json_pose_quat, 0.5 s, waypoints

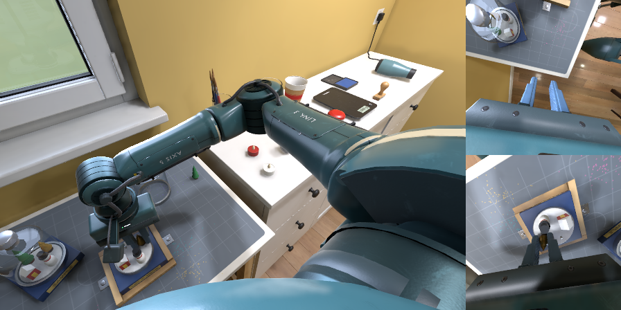R 391 -17 60, 1 0 -100, 15 99 0, 17. L 346 256 197, 0 0 -100, -100 -3 0, 26. Base. Camera 94 -50 530, 57 -44 -69, -61 -79 0
{"right": {"position": [0.391, -0.017, 0.060], "rotation": [0.003, 0.076, 0.997, 0.002], "gripper": 0.017}, "left": {"position": [0.346, 0.256, 0.197], "rotation": [0.001, -0.719, 0.695, 0.000], "gripper": 0.026}, "base": [0.000, 0.000, 0.000]}

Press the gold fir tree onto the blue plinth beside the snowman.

{"right": {"position": [0.391, -0.017, 0.049], "gripper": 0.000}}
